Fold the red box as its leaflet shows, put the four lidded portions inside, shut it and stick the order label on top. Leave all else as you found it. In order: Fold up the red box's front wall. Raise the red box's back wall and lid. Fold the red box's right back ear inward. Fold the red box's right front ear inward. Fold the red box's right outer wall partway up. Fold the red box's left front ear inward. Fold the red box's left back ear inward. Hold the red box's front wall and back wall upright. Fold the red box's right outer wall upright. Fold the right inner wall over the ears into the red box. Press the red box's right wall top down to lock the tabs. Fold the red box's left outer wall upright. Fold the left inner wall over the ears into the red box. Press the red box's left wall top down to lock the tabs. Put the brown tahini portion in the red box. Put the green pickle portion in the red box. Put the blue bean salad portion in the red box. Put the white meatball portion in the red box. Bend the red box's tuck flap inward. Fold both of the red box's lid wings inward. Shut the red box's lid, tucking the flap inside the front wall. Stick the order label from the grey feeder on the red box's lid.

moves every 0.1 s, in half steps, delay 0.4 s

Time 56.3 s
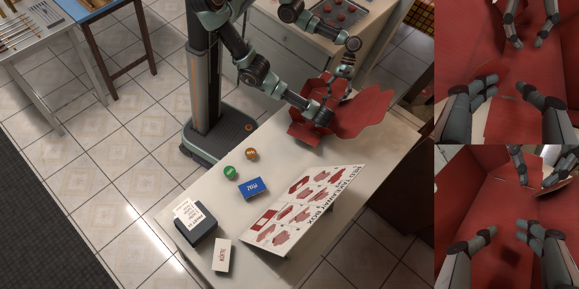C561 R620796449526576560596486477030t500476646i512523646m488523647e538726448 L641792469482576437409511540029t500524646i512478646m488478646e586736549

Rm500496500 L532498581497504505500
Rm500495500 L526510556490512513500
L510518530486518519500
Rt500499500 L498520511483518520500
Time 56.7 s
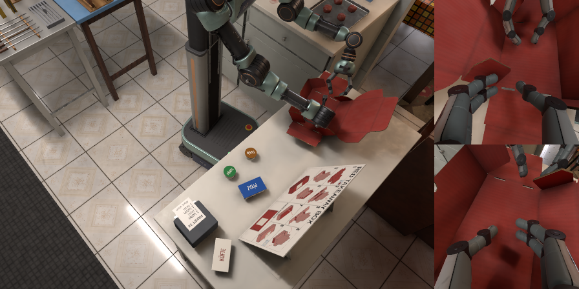C561 R620796449526576560596486477030t500476645i512523646m488523647e538727448 L643789477482576438409511540030t500524646i512477647m488477646e586737553

L491520499483518520500
L490520496486518519500
L490516494487516518500
hold
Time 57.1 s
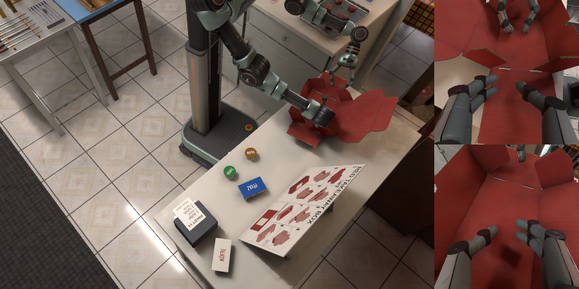C561 R620796449525576560596486477030t500476645i512523646m488523647e538726448 L647792488469569434412506547030t500524646i512477647m488477647e594734561

L497502498498504503500
hold
hold
Lt500501500i500499500m500499500
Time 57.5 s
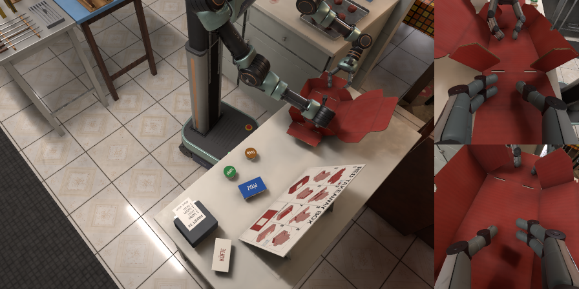C561 R620796449525576560596486477030t500476645i512523646m488523646e538726448 L645795487453556432418500557030t500524646i512477647m488477647e605727554

Lt500514503i500486503m500486503
L497502501t500542500i500458501m500458501
Lt500563488i500443493m500433490
Lt500561478i500438480m500436485
Rm500494500 Lt500540479i500456479m500456481
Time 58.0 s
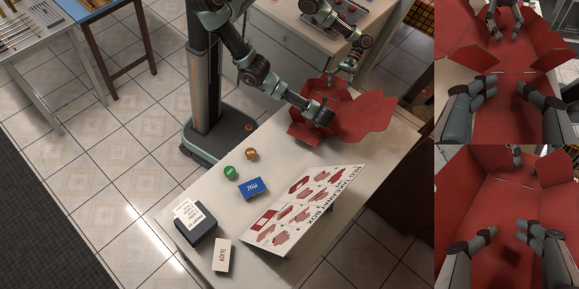C561 R620796449525576560596486477030t500476645i512523646m488523646e538726448 L644795487453556432418500557030t500524646i512477647m488477646e607726552

Lm500478486
hold
hold
L489500476500502500500
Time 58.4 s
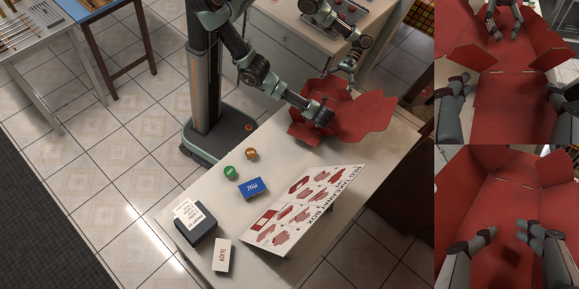C561 R620796449525576560596486477030t500476645i512523646m488524647e538726448 L644795487452556432418500557126t500583639i512422643m488420643e607726553

L481500455500504500500
L477498446500504500500
Rm500494500 L477498450500504500500
L472498473
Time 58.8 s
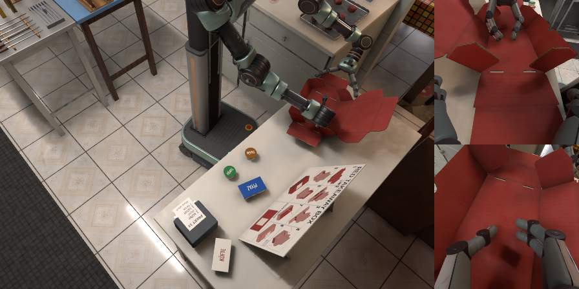C561 R620796449525576560596487477031t500476645i512523646m488524646e538726448 L644795487452556432418500557126t500601626i512398629m488398629e607726552

Rt500500501m500494501 L469498497500500500500
Rm500494501 L466498509
L465500511500498500500
L473500502500492500500
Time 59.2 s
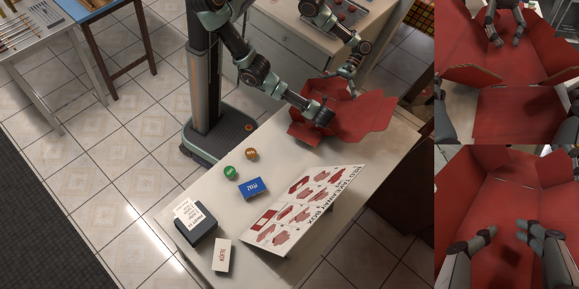C561 R620796449525576560596487477031t500476645i512523646m488523646e538726448 L640796477450556433420500560126t500602626i512398629m488398629e606725546

Rm500493500 L480502495500488500500
L485500490500486500500
L487500490500486500500t500496504m500505503
L494500491t500499500
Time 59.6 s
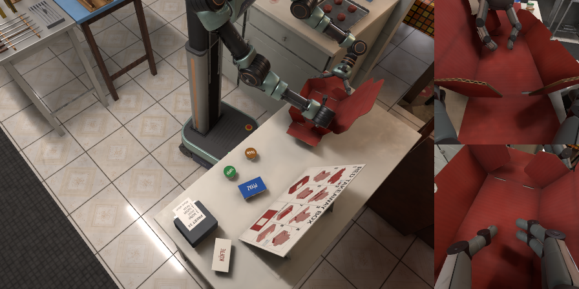C561 R620796449525576560596487477030t500476646i512523646m488524647e538726448 L634795478452556433419500558126t500602626i512397628m488398629e598731551

L499498494m500509505
Rt500500499 L502496497t500496503i500504503m500501501
L503496499
Rm500493500 L503496502t500495504i500504503m500499500
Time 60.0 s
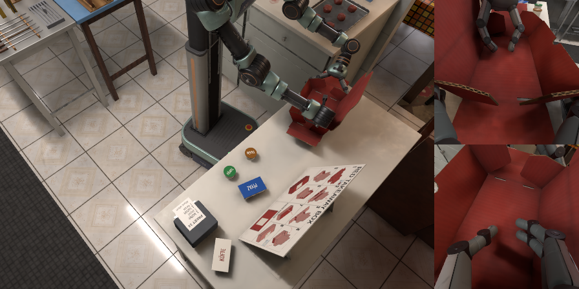C561 R620796449525576560596487477030t500476646i512523646m488524647e538726448 L632795477459556428413501550126t500602626i512397628m488399630e591735555

L503496502500498500500m500501501
L502496504t500497503m500502501
L504496505i500502502m500502501
L504496505t500496503i500504503m500502501
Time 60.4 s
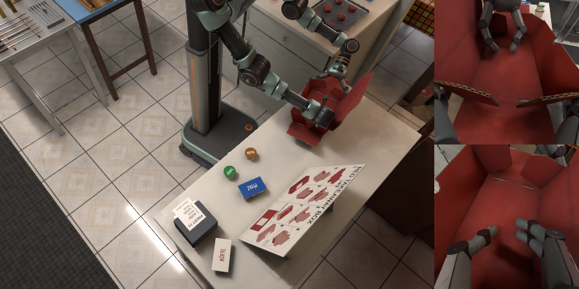C561 R620796449525576560596487477030t500476645i512523646m488523646e538726448 L632795476460556428413500549126t500600627i512399630m488404633e591735555

L504496505t500495504i500505504m500503502
L502498504t500495503i500505503m500503502
L502498504t500495503i500505503m500504502
Lt500495503i500505503m500504502
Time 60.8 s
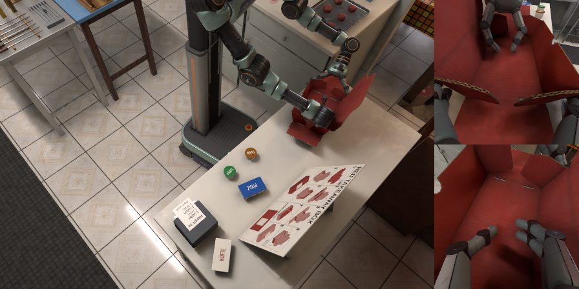C561 R620796449525576560596486477030t500476645i512523646m488523646e538726448 L633794477460556427412500548126t500597630i512401631m488405634e591735556

Lt500494504i500507503m500506503
Lt500494505i500507504m500506503
Lt500493505m500506503
Lt500491505i500507504m500507503
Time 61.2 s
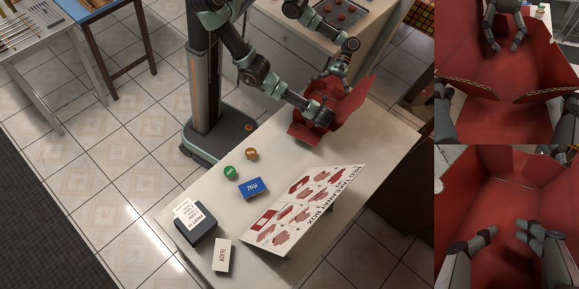C561 R620796449526576560596486477030t500476645i512523646m488523646e538726448 L634794478460556427412500548126t500592633i512405634m488409636e591735556

Lt500490505i500509504m500507503
Lt500491505i500510505m500506503
Lt500492504m500506503
Lt500493504i500507504m500508504
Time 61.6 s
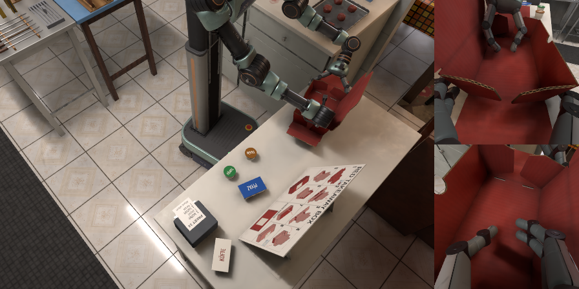C561 R620796449526576560596486477030t500476645i512523646m488523646e538726448 L634794478460556427412500548126t500589636i512410636m488415639e591735556

Lt500492504i500508504m500509504
Lt500491504i500509504m500511504
R484508507504500509500 Lt500489505i500510505m500512505
R484490507504504509500 Lt500489505m500514505
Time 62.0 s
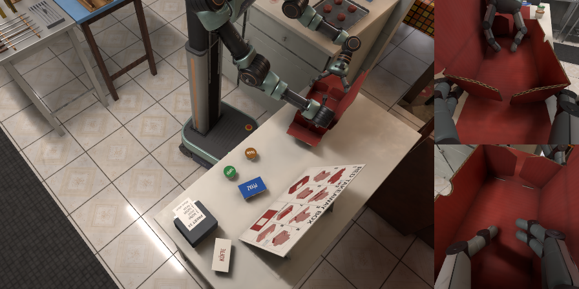C561 R620796449526576560596486477030t500476645i512523646m488523646e538726448 L634794478460556427412500548126t500583639i512415639m488420641e591735556

R480464502503506507500 Lt500483507i500513506m500519507
R475436491i500499500m500495499 Lt500487506i500508504m500516506
R459430482501512498500t500502500i500498500m500499499 L496502500t500492504i500502502m500512505
R445438478504524493500t500500501i500499500m500503500 Lt500496503i500498500m500507503
